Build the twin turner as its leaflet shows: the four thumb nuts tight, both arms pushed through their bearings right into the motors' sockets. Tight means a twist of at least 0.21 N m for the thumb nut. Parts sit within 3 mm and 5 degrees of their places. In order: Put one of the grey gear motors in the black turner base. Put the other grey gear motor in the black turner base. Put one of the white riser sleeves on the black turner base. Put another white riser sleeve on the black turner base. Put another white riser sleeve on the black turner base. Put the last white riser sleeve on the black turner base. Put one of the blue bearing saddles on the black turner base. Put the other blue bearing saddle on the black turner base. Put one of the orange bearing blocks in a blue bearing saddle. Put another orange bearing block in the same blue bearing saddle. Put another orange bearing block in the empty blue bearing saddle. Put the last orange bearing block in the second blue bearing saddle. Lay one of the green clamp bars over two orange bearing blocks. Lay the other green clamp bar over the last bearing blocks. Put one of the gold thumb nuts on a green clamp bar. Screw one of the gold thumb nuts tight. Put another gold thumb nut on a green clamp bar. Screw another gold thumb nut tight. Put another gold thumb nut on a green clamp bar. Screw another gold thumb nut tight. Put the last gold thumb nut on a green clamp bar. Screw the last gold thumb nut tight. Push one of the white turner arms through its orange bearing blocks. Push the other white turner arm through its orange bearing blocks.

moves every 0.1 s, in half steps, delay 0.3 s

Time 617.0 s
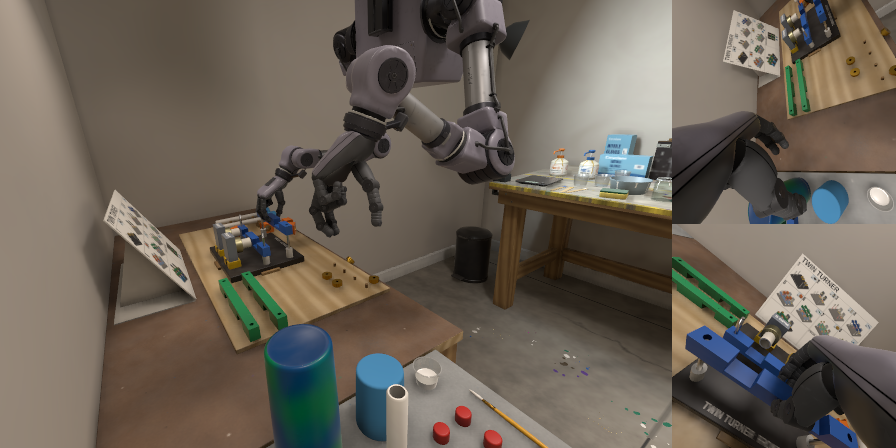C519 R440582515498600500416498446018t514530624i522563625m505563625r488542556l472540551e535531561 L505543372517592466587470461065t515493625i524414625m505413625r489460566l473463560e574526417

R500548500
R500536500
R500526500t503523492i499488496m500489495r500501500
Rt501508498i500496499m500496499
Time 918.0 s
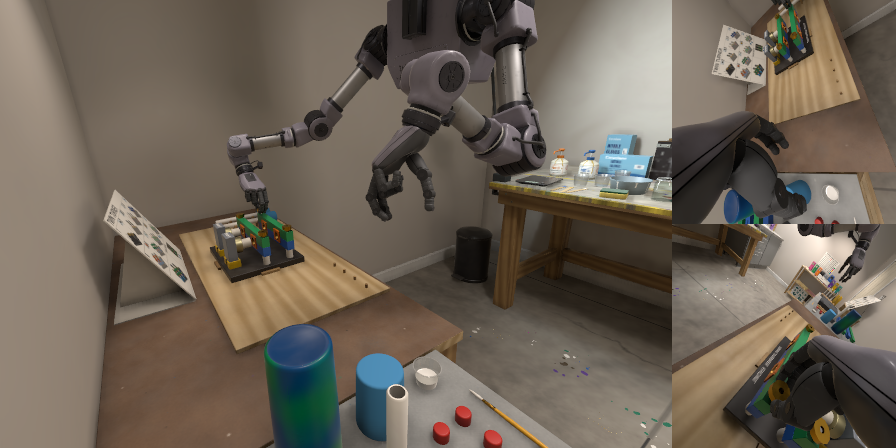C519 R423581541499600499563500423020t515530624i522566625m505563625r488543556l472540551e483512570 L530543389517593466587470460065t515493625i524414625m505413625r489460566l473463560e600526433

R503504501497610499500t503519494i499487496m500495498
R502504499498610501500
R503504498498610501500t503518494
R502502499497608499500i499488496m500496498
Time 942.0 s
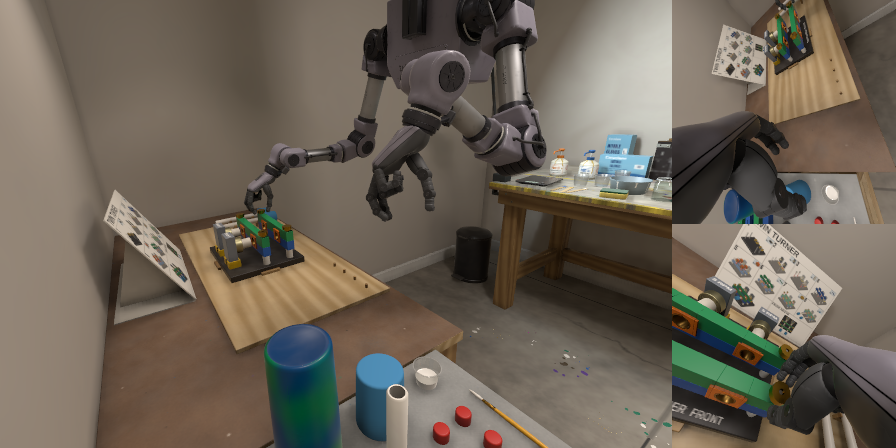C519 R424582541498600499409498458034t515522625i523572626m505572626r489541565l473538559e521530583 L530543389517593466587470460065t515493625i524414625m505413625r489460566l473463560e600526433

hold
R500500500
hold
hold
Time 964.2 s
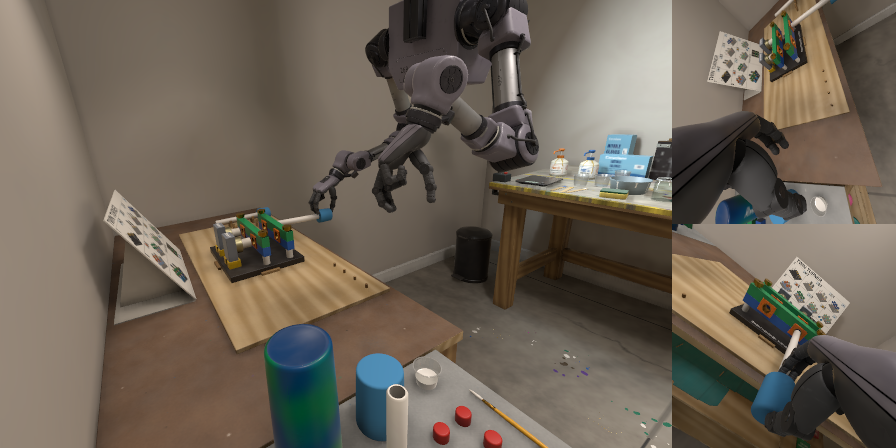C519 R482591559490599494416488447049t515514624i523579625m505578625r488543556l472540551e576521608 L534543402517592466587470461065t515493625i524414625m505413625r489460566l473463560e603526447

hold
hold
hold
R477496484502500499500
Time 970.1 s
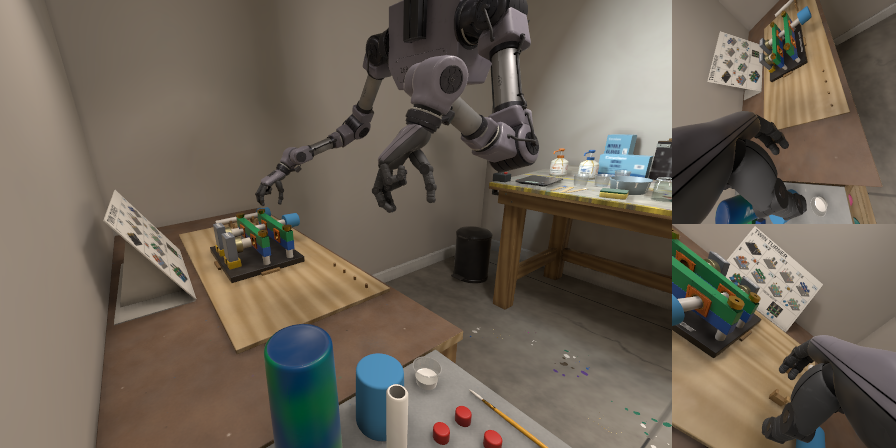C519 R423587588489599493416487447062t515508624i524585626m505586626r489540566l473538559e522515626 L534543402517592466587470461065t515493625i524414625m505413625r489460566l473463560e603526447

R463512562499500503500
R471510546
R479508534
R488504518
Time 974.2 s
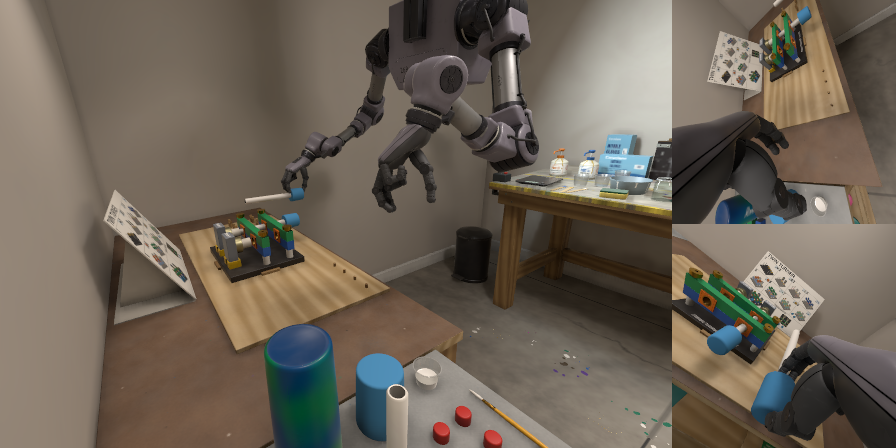C519 R455573580490599494416488447049t515514624i523578625m505579625r488543556l472540550e539502644 L534543402517592466587470461065t515493625i524414625m505413625r489460566l473463560e603526447

R526486482502500499500
R513492491
hold
hold
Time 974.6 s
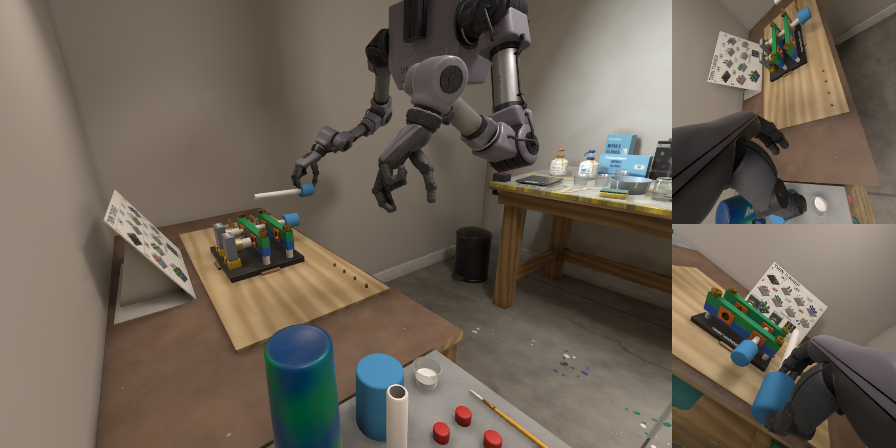C519 R465568573490599494416488447049t515514624i523578625m505579625r488543556l472540550e549503642 L534543402517592466587470461065t515493625i524414625m505413625r489460566l473463560e603526447

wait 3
R499500498
Rt504532492m500484496
hold
hold
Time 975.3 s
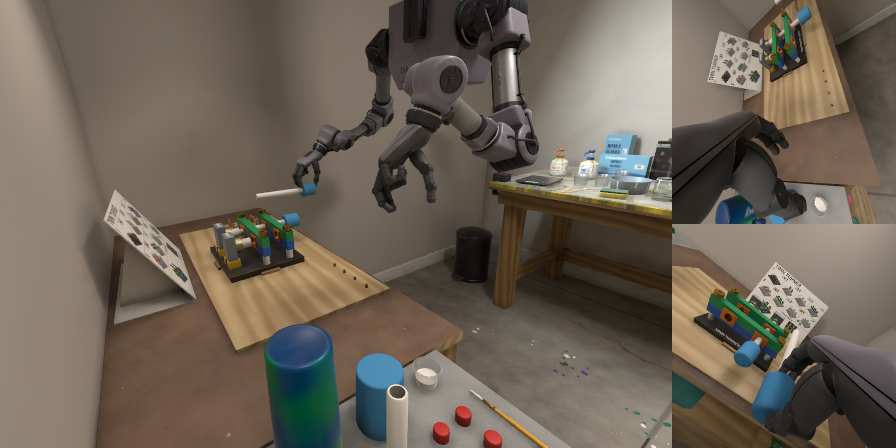C519 R466567573490599494416489447049t515514624i523578625m505579625r488543556l472540550e551504641 L534543402517592466587470461065t515493625i524414625m505413625r489460566l473463560e603526447

B500503500
Rt503533491i499484497 B498512500
B495525500
R505502497 B492539500
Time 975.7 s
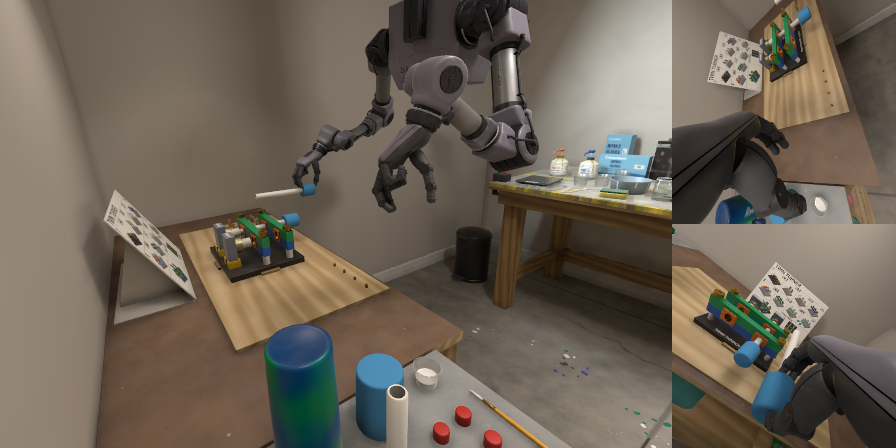C519 R466567572490599494416489447049t515515624i523579625m505579625r488543556l472540550e551504641 L534543402517592466587470461065t515493625i524414625m505413625r489460566l473463560e603526447

B490550501
B489558501
B488562500
B488561500
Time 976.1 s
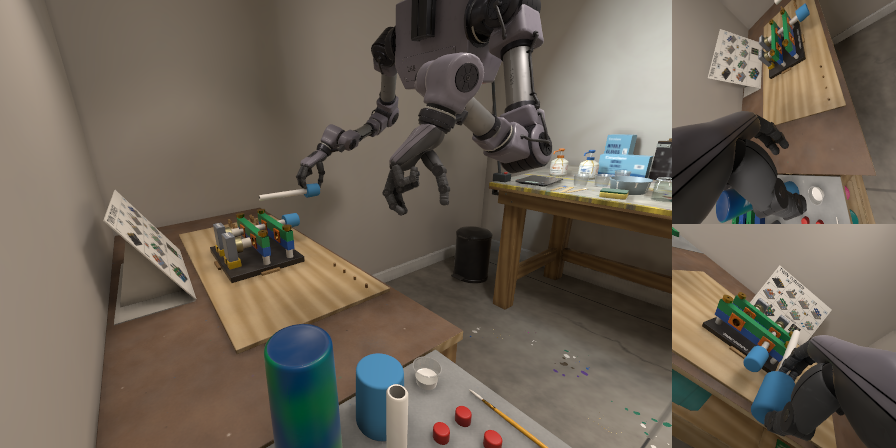C519 R473567566490599494416489447049t515515624i523579625m505579625r488543556l472540550e557504634 L540543395517592466587470461065t515493625i524414625m505413625r489460566l473463560e610526440

B489556500
B491547501
B493537500
B496523500
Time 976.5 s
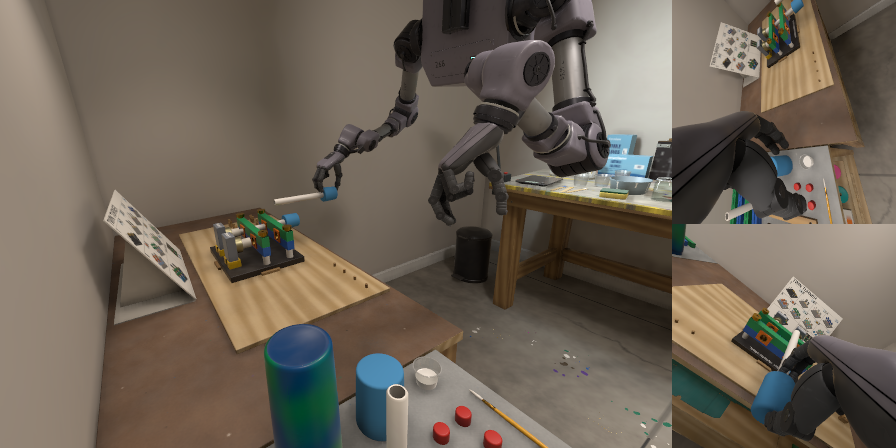C519 R491567547491599494416489447049t515515624i523579625m505579625r488543556l472540550e575505615 L558543376517592466587470461065t515493625i524414625m505413625r489460566l473463560e628526421

B498509500
Rt502532492
hold
hold
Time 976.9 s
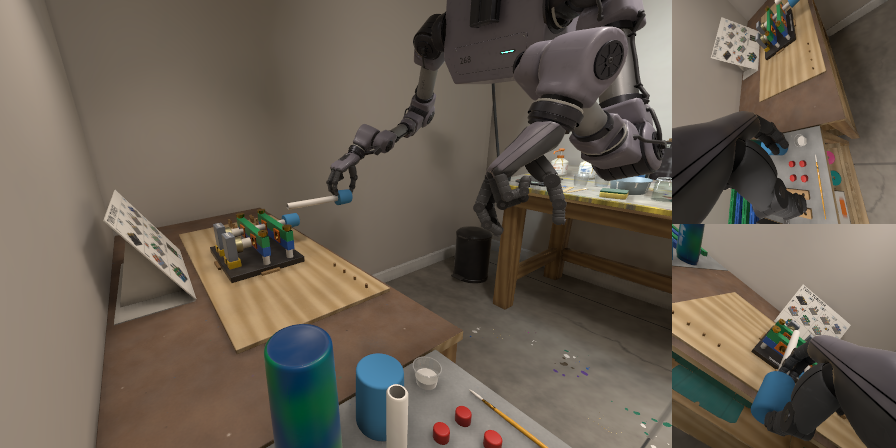C519 R502567535491599494416489447049t515515624i523579625m505579625r488543556l472540550e587505603 L569543364517592466587470461065t515493625i524414625m505413625r489460566l473463560e639526409

hold
R500504500
R498524501
R498548501t504531493
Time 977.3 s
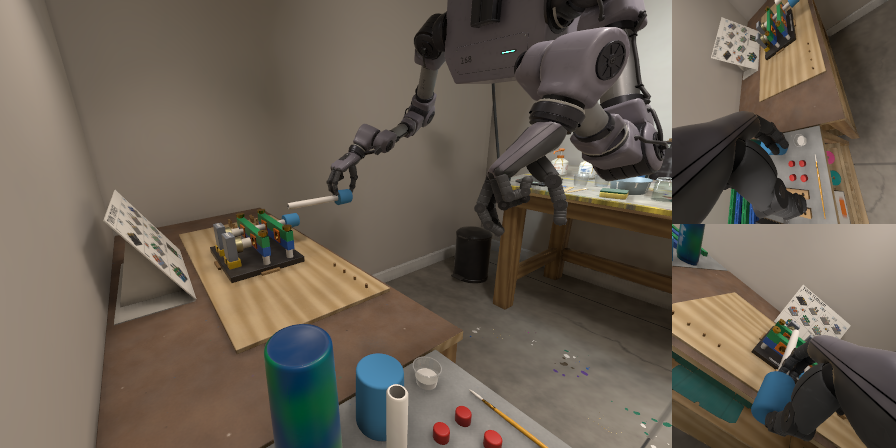C519 R502567535490599494416489447049t515515624i523579625m505579625r488543556l472540550e587505603 L570543364517592466587470461065t515493625i524414625m505413625r489460566l473463560e639526409

R499568503
R499574503
R498568504
R499554503
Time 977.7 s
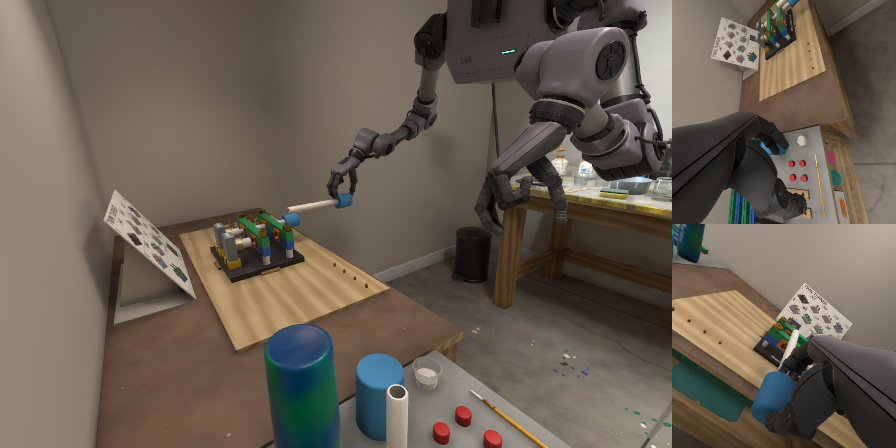C519 R502572535490599494416489447049t515515624i523579625m505579625r488543556l472540550e589508599 L570543364517592466587470461065t515493625i524414625m505413625r489460566l473463560e639526409

R499538503498500501500
R499524503
R498512501
R500504500500500500500
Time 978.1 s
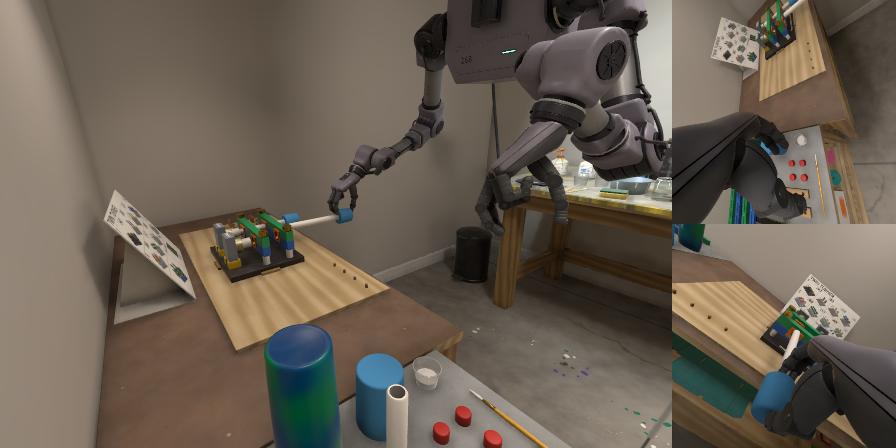C519 R502586535490599494416489447049t515514624i523579625m505579625r488543556l472540550e593516590 L570543364517592466587470461065t515493625i524414625m505413625r489460566l473463560e639526409

hold
R500498500
hold
hold
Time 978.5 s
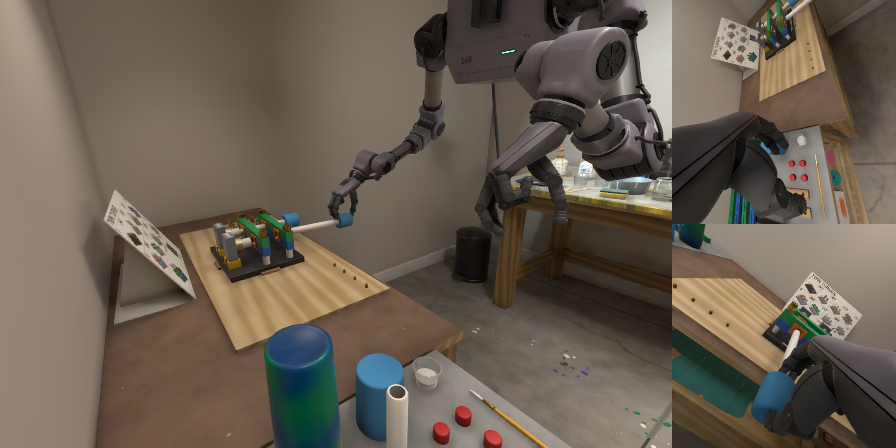C519 R502590535490599494416489447049t515514624i523579625m505579625r488543556l472540550e593517588 L570543364517592466587470461065t515493625i524414625m505413625r489460566l473463560e639526409

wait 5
R498500501t502532492i499485498
hold
R498498501
hold
hold
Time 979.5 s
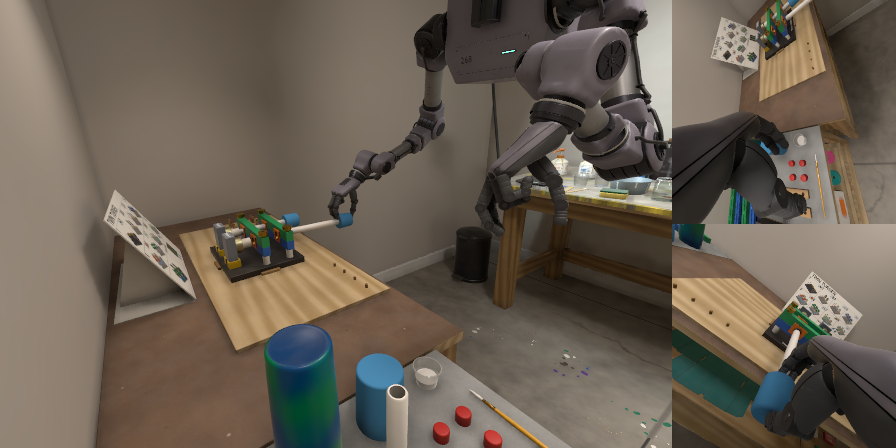C519 R502590536490599494416489447049t515514624i523579625m505579625r488543556l472540550e593517589 L570543364517592466587470461065t515493625i524414625m505413625r489460566l473463560e639526409

R489504498
R479506495
R479504490
R483502490
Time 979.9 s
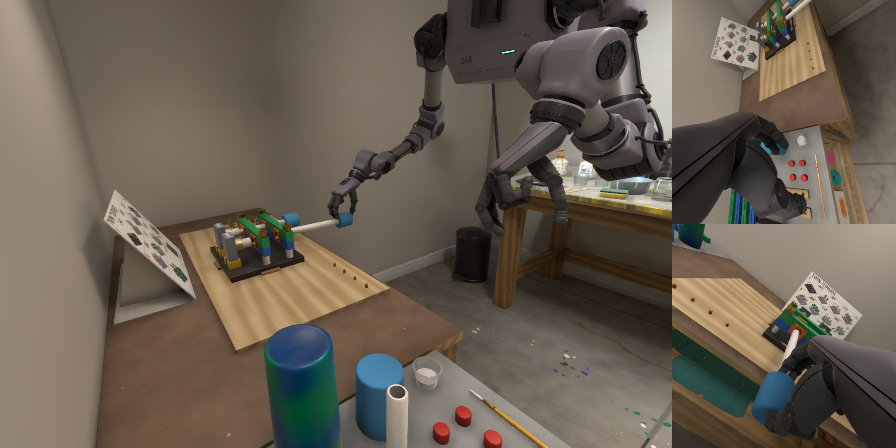C519 R501590536491599494416489447049t514515624i523579625m505579625r488543556l472540550e593517589 L570543364517592466587470461065t515493625i524414625m505413625r489460566l473463560e639526409

R487500492
R488498494
R492498496
hold
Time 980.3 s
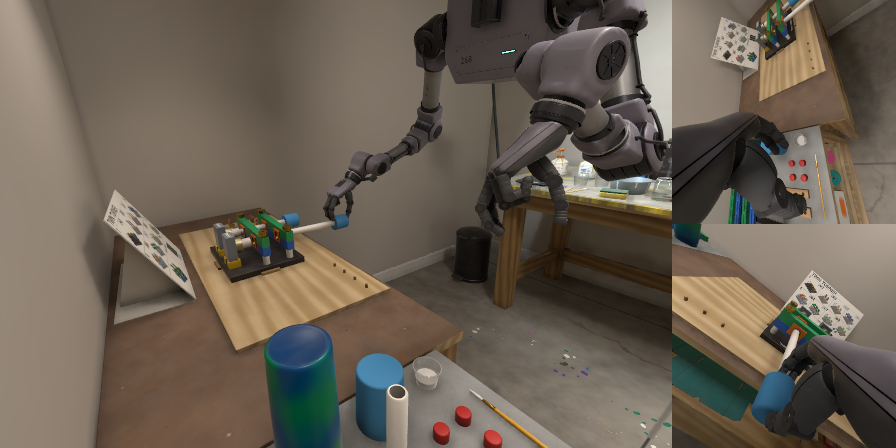C519 R497591534491599494416489447049t514515624i523579625m505579625r488543556l472540550e590519586 L570543364517592466587470461065t515493625i524414625m505413625r489460566l473463560e639526409

hold
hold
hold
R478498486
R455496470502500499500
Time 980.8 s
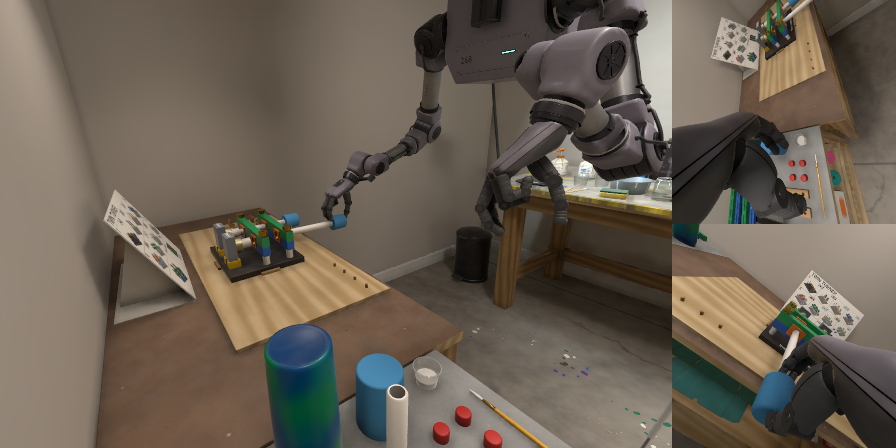C519 R496590533491599494416489447049t514515624i523579625m505579625r488543556l472540550e589520585 L570543364517592466587470461065t515493625i524414625m505413625r489460566l473463560e639526409

R442494462
R446494464503500498500
R459494472
R471494479
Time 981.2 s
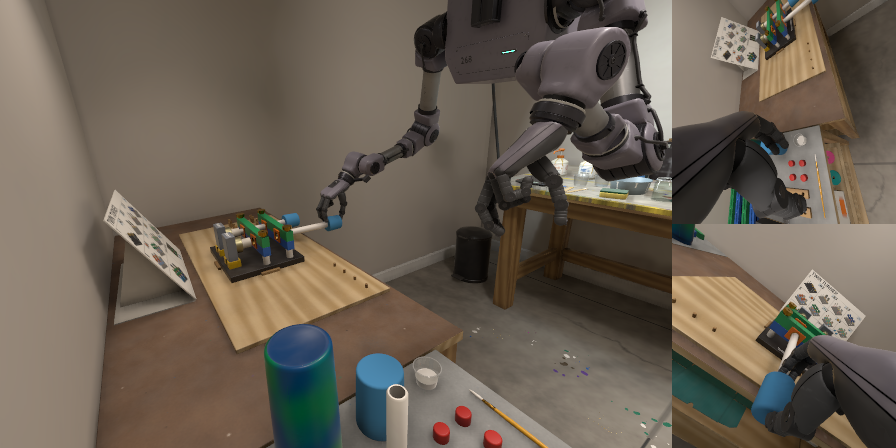C519 R490590529491599494416489447049t514515624i523579625m505579625r488543556l472540550e585522582 L570543364517592466587470461065t515493625i524414625m505413625r489460566l473463560e639526409

R479498488500500500500t504531492
R483500490
R487500492
R488500494500500500500
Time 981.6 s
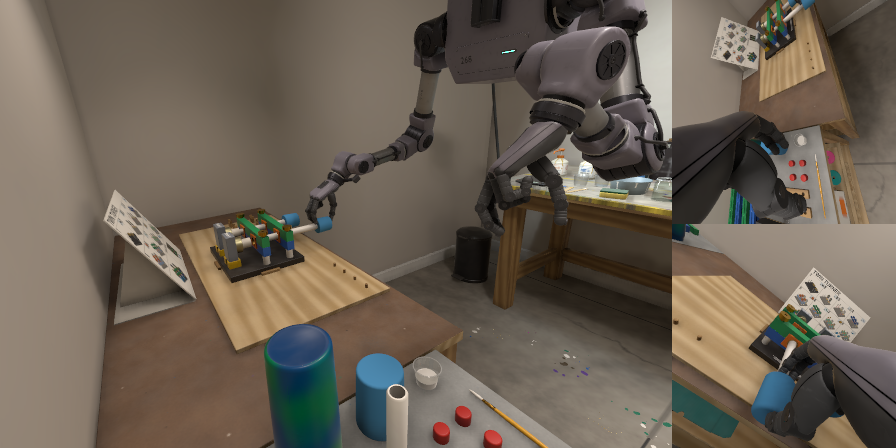C519 R482589524492600496416491447049t514515624i523579626m505579625r488543556l472540550e578526574 L570543364517592466587470461065t515493625i524414625m505413625r489460566l473463560e639526409

R492498496
hold
hold
R500500500
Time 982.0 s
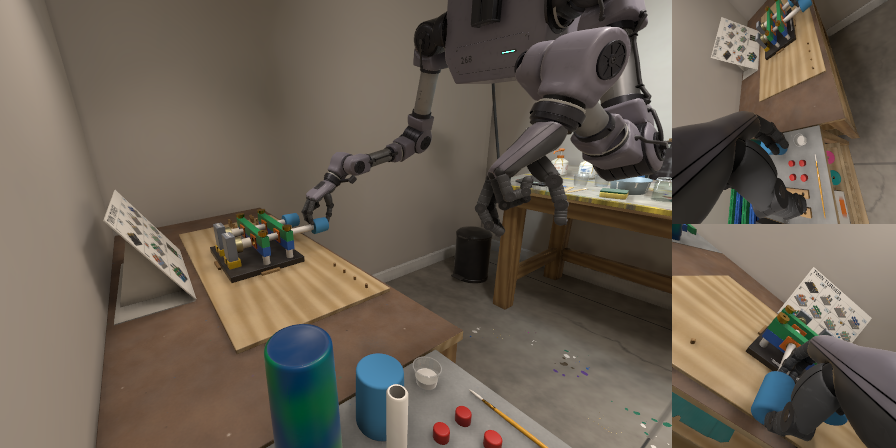C519 R479589522493600496416491447049t515515624i523579626m505579625r488543556l472540550e575527571 L570543364517592466587470461065t515493625i524414625m505413625r489460566l473463560e639526409

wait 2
R482500488
R465500478
R460498474
R466500479
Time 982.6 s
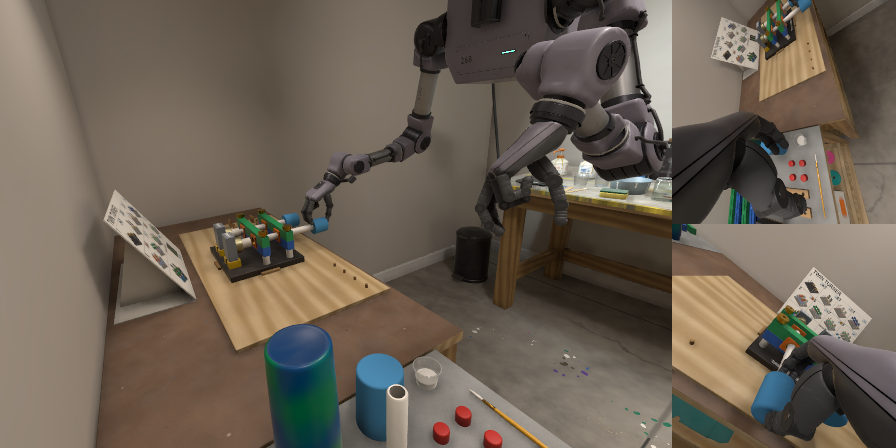C519 R479589522493600496416492447049t515515624i523579626m505579625r488543556l472540550e575528571 L570543364517592466587470461065t515493625i524414625m505413625r489460566l473463560e639526409

R473500482
R474498484
R480498489
R484500491
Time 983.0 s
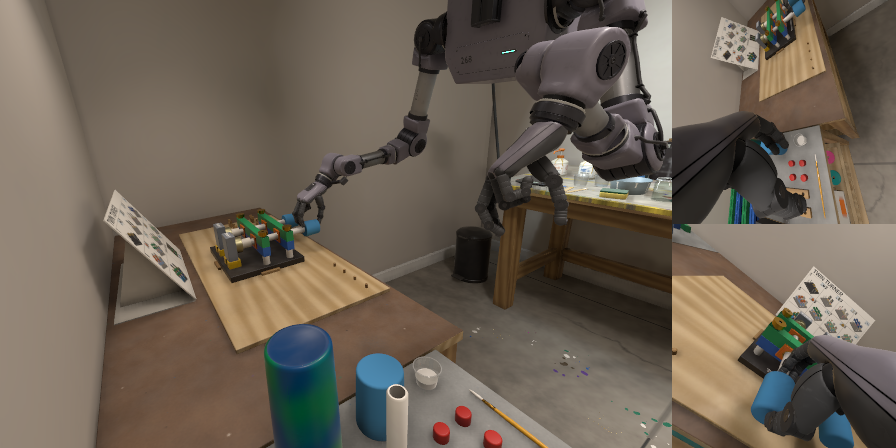C519 R471589517493600496416491447049t515515624i523579626m505579625r488543556l472540550e569529565 L570543364517592466587470461065t515493625i524414625m505413625r489460566l473463560e639526409

R490500492
R491500494
hold
R496498498
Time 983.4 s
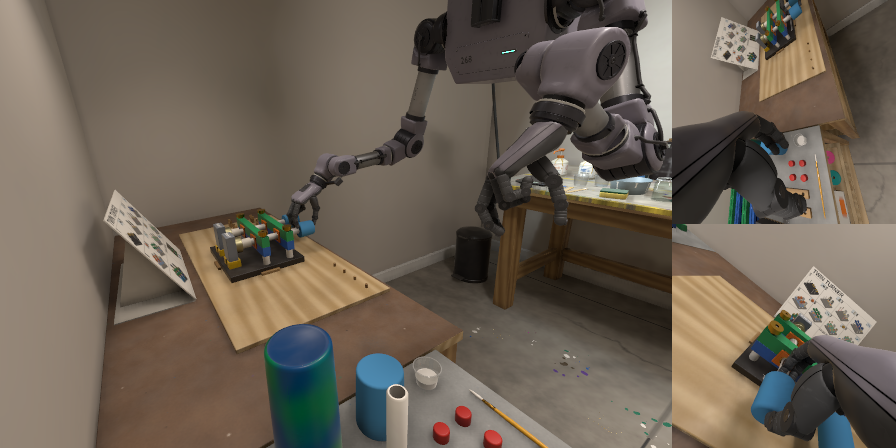C519 R467589515493600496416491447049t515515624i523579626m505579625r488543556l472540550e565530561 L570543364517592466587470461065t515493625i524414625m505413625r489460566l473463560e639526409

hold
hold
hold
R501500502
R504500502500500500500t501524495i499489498m500489497
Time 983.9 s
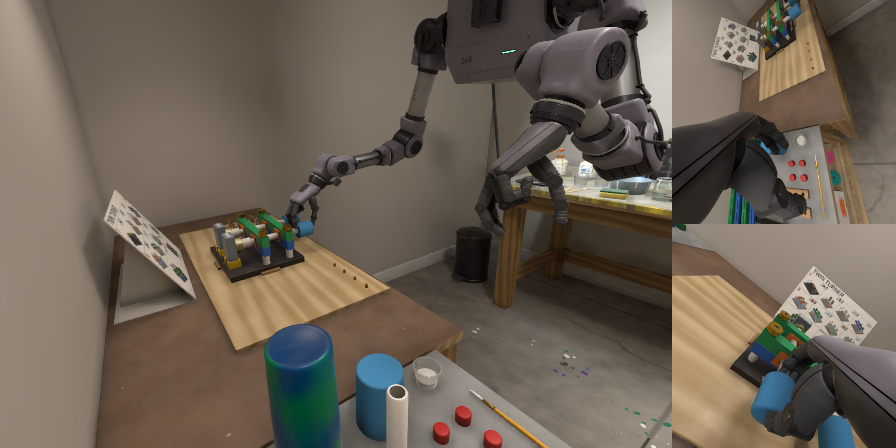C519 R466589514493600496416492447049t515514624i523578626m505578625r488543556l472540550e564530559 L570543364517592466587470461065t515493625i524414625m505413625r489460566l473463560e639526409

R504498502t500508499i500496499m500496499
Rt500499500i500501500m500500501
Rm500501500
Rt501500500i500501500
Rt501500500m500501499
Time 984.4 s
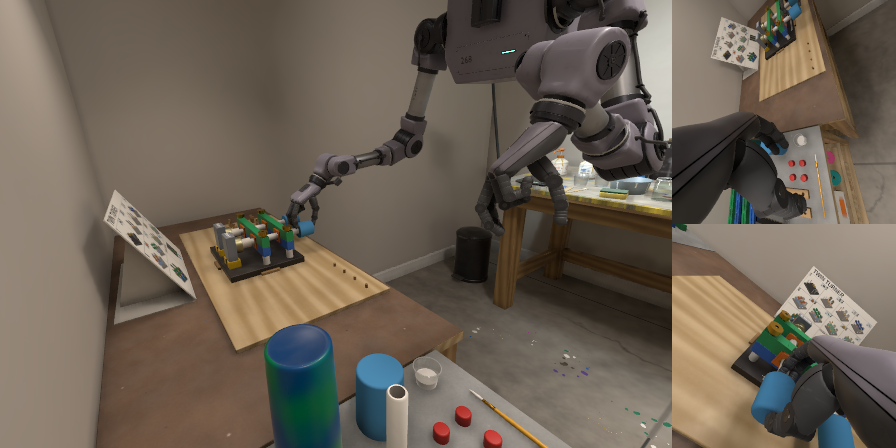C519 R467589515493600496416492447051t515513624i523579625m505579626r488543556l472540550e564530560 L570543364517592466587470461065t515493625i524414625m505413625r489460566l473463560e639526409

Rt500498500i500503500m500503500
Rt500495500i500505500m500505500r500499503l500499503
Rt499496500m500504500r500499505l500499504
R500490500t500499500i500501500m500501500r500499505l500499504
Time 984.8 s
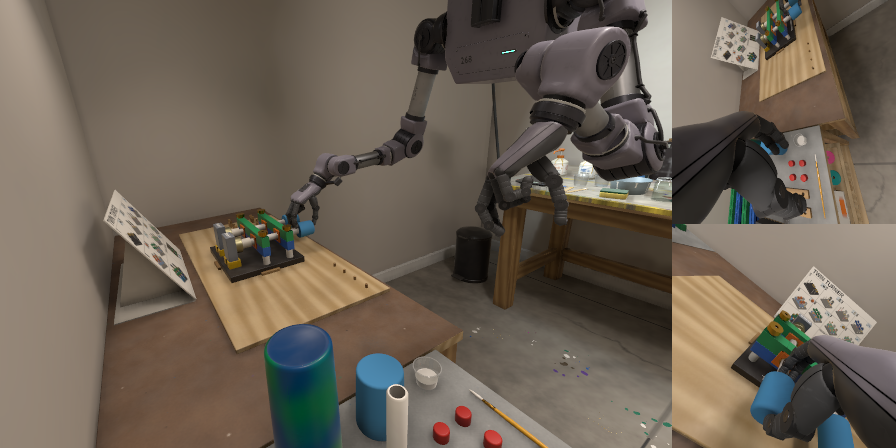C519 R467589515493600496416492447054t516511624i524581625m505581625r488543556l472540550e564530560 L570543364517592466587470461065t515493625i524414625m505413625r489460566l473463560e639526409

R501464502t500501500r500499505l500499505
R501442509r500499505l500499504
R505430525502496499500r500499504l500499504
R509426545502490496500
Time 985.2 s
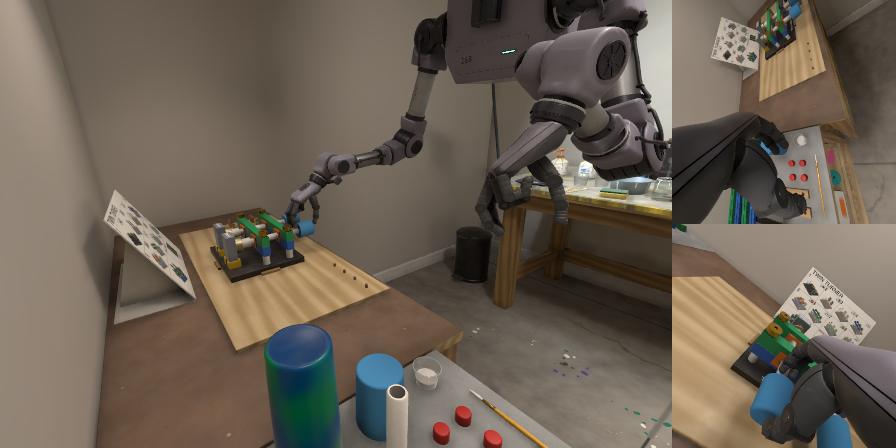C519 R467587514493600496416492447062t515508624i524585625m505585626r488542561l473539555e564530560 L570543364517592466587470461065t515493625i524414625m505413625r489460566l473463560e639526409

R513430561503486493500
R517436571503486493500
R518438572504486495500
R516442569504486495500
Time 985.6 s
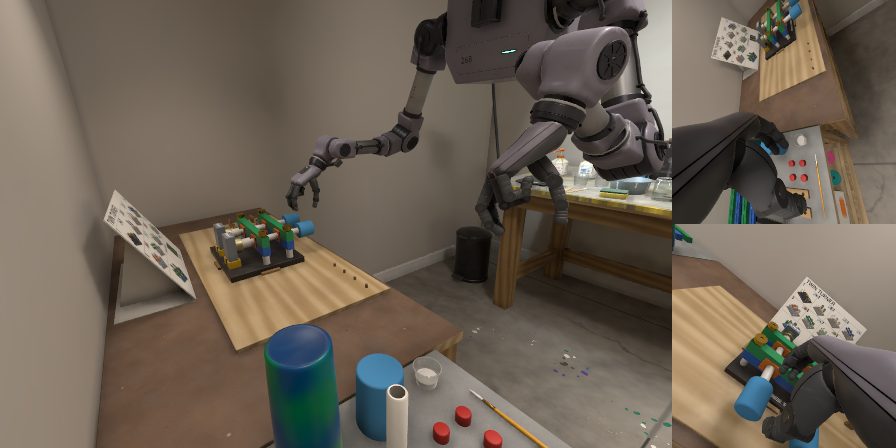C519 R468574519493600496417493444060t515509624i524584625m505584626r489541565l473538559e563526572 L570543364517593466587470461065t515493625i524414625m505413625r489460566l473463560e639526409

R512452557503488493500
R511462544501492494500
R507474532501494497500
R507484517501494497500
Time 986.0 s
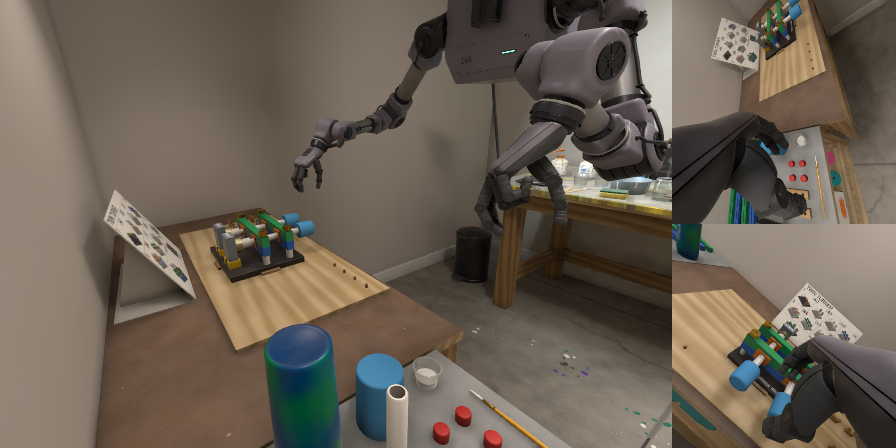C519 R472561534497600499423497436060t515509624i524584625m505584626r489540566l473538559e556505599 L570543364517593466587470461065t515493625i524414625m505413625r489460566l473463560e640526409

hold
R500498500
hold
hold
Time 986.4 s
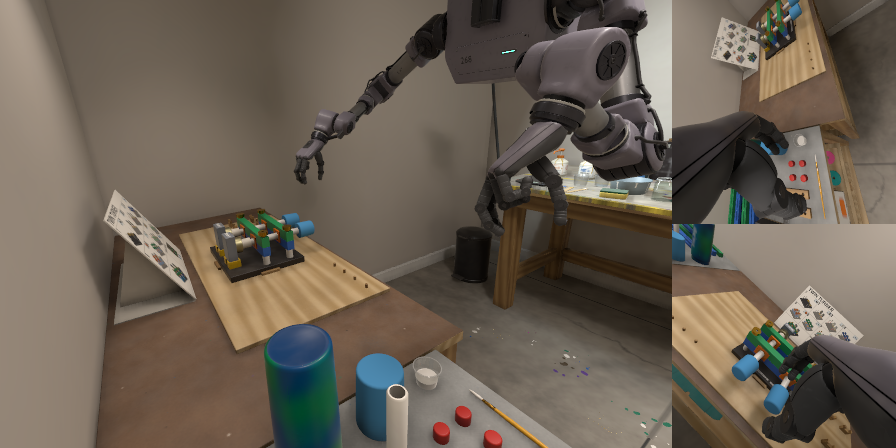C519 R474555541500600500427500432060t515509624i524584625m505584626r489540566l473538559e547479612 L570543364517593466587470461065t515493625i524414625m505413625r489460566l473463560e639526409

hold
hold
hold
hold
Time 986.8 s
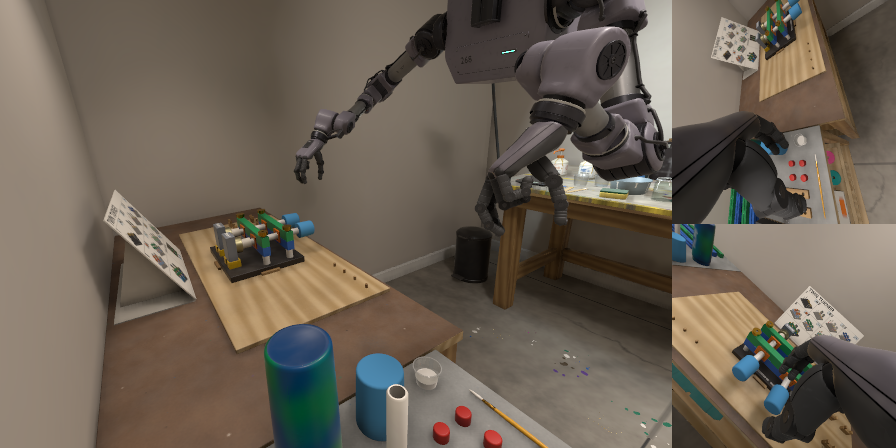C519 R474555541500600500427500432060t515509624i524584625m505584626r489540566l473538559e546478612 L570543364517592466587470461065t515493625i524414625m505413625r489460566l473463560e639526409

hold
hold
hold
hold
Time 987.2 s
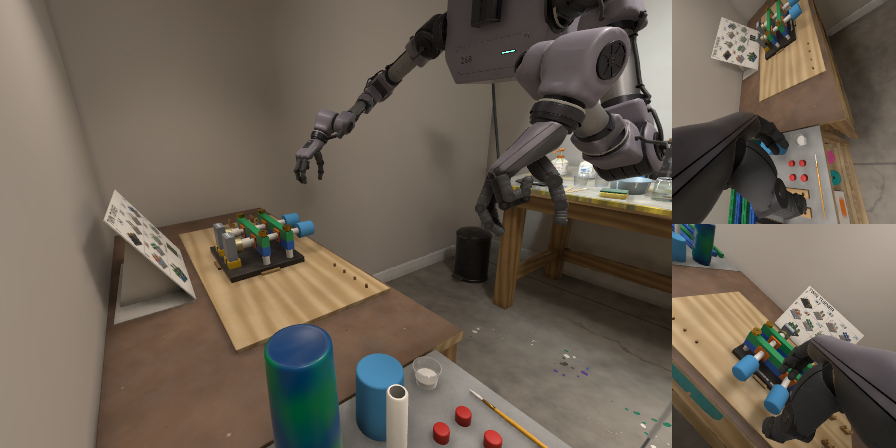C519 R474555541500600500427500432060t515509624i524584625m505584626r489540566l473538559e546478612 L570543364517592466587470461065t515493625i524414625m505413625r489460566l473463560e639526409

done
